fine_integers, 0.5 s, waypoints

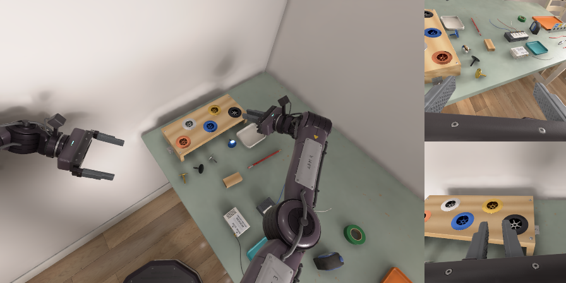R 732 -395 943, 59 69 -41, 74 -67 -6, 19. L 515 30 1014, -6 -88 -47, -98 -4 18, 110. Camera 259 -226 1544, 51 -4 -86, -2 -100 4
73236,-39511,94269,-21101,-8881,-13300,1874,51471,2965,101401,16318,-14090,7843,11000

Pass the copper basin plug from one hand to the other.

73871,-38602,83654,-21054,-9156,-13276,1874,51495,2988,92098,16308,-14089,7863,11000
